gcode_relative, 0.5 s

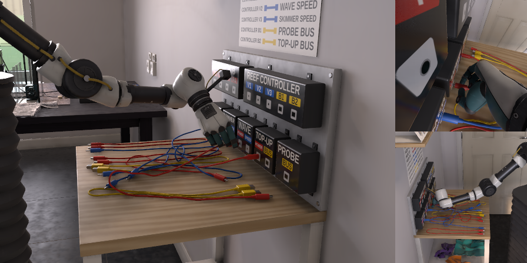R 568 -493 48, 40 -27 -88, -56 -83 0, 1, tips 15 35 106, 19 57 108, 6 45 63, -10 43 56, -22 42 51. Base. Camera -252 -1156 373, 69 68 -26, 70 -71 1

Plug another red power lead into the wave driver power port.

G91 G1 X8.4 Y-4.7 Z0.5 A0.0 B0.0 C0.0 S0.0
M100 (thumb) 0.8 1.0 -1.0
M100 (index) 0.5 -1.1 -1.1
